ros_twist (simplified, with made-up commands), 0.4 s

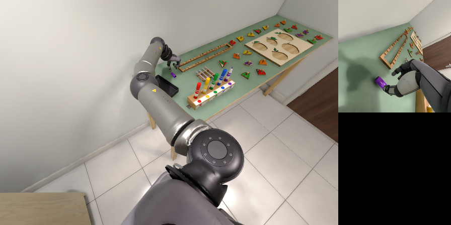R 495 -543 57, -3 1 -100, -32 -95 0, 19, tips 13 17 105, 13 61 106, 5 36 63, -8 34 55. Base. Head -48 58. Camera 97 -53 580, 35 -39 -85, -75 -66 0

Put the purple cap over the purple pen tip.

twist: {linear: {x: 0.018, y: -0.007, z: -0.070}, angular: {x: -0.01, y: 0.02, z: 0.10}}
gripper: {position: 0.012}
thumb: {thumb_x: 0.000, thumb_y: 0.010, thumb_z: -0.001}
index: {index_x: 0.001, index_y: -0.007, index_z: -0.002}
middle: {middle_x: 0.000, middle_y: 0.000, middle_z: 0.000}
ring: {ring_x: 0.000, ring_y: 0.000, ring_z: 0.000}
cmd_vel: {linear: {x: 0.000, y: 0.000}, angular: {z: 0.000}}
head: {pan: 0.00, tilt: 0.00}
